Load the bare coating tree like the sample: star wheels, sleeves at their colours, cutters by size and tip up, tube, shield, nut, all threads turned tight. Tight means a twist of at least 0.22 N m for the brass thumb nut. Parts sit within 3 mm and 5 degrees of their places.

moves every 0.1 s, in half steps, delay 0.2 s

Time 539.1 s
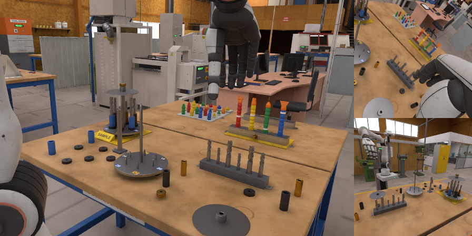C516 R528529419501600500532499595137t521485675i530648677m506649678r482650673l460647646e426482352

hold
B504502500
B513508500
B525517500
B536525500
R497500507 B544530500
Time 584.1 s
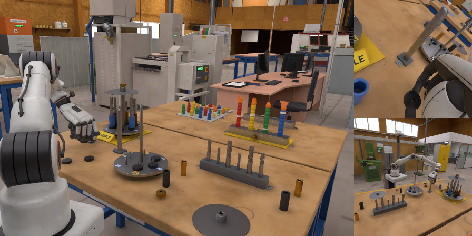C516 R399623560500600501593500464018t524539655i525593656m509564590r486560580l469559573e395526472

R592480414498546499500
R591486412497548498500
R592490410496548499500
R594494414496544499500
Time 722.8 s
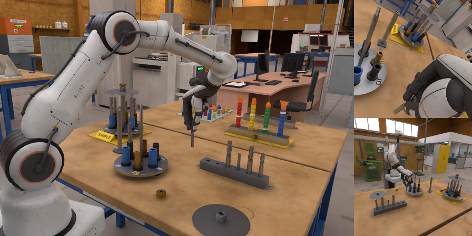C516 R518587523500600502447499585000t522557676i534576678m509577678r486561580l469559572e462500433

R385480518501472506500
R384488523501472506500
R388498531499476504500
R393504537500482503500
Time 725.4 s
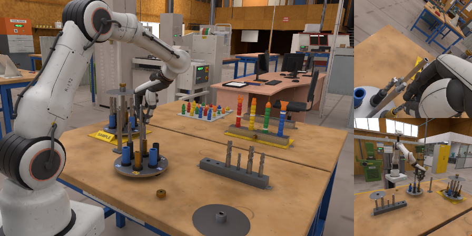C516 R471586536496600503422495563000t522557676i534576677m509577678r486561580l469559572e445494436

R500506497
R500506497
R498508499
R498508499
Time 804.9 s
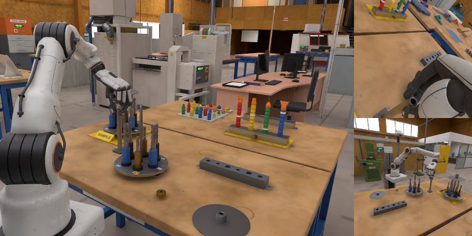C516 R438585564500600500599500485014t521547677i534581678m509583678r486557594l470555584e413507461

R502496497r500500496l501501496
R502482497t502521493i498488496m500490496r500500496l501501497
R502466497r500500496l501501497
R500450497r500501496l500501497
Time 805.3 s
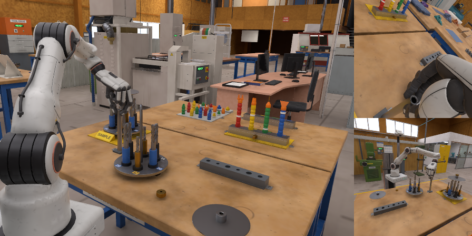C516 R438585564500600500599500485010t521551676i534581678m508583677r486557590l470556581e413507461

R500440497r500501496l500501497
R501440498
R502438497t503521493r499501496l500501497
R504432495500502500500
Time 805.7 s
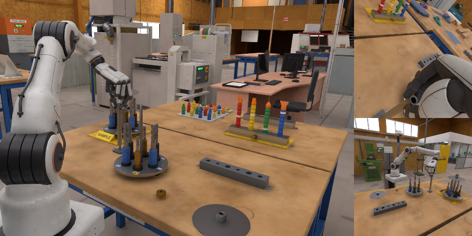C516 R438577564500600500599500485010t521551676i534581678m509583678r486558584l470558576e413506460

R505418494500504500500
R507406488r500502498l500501499
R512400482500502500500
R519406469
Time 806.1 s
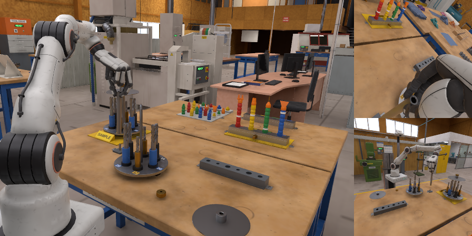C516 R438562563500600500599500483010t521551676i534581678m509583678r486558581l469559573e413507460

R527420460498502499500
R537426445
R543428434498500499500
R550420425500500497500
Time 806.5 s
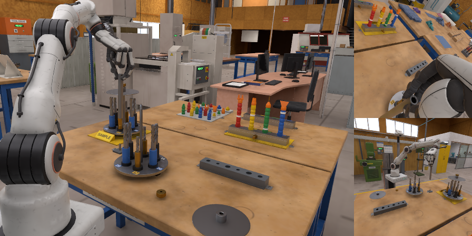C516 R442542558501600501598499482010t521551676i534581678m509583678r486560580l469560572e415504458

R551414420
R551420418497500498500
R552428416
R552442419498498496500
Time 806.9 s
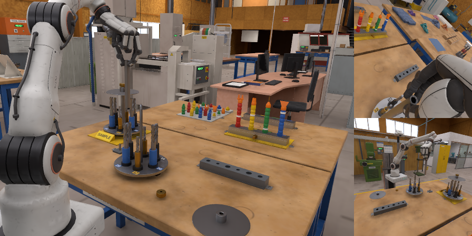C516 R452526543502600501598498482010t521551676i534581678m509583678r486560580l469560572e418494444

R549458429
R542474444498498499500
R537486458498498499500
R524496473498498499500
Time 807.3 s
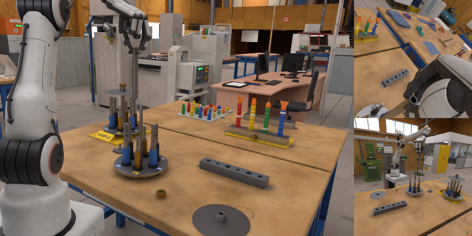C516 R463513526503600501598497483010t521551676i534581678m509583678r486560580l469560572e421487430

R511504486
R505508494
R501512496
R500512497
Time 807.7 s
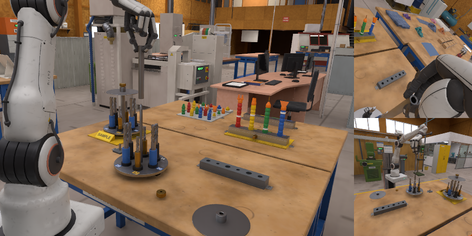C516 R468512520503600500599497485010t521551676i534581678m509583678r486560580l469560572e422485423

R500510497
R500506497
hold
hold
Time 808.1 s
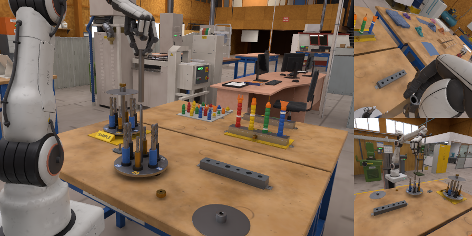C516 R468515520503600500599497485010t521551676i534581678m509583678r486560580l469560572e422485422

hold
Ri497488495r499501499
R498498499
R498500499
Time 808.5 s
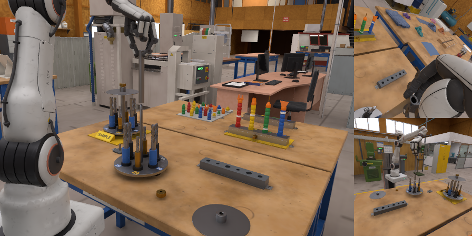C516 R468516520504600500599496484010t521551676i534581678m509583678r486560580l469560572e422485422

R500504497
R501508496
R500508497
R500506497
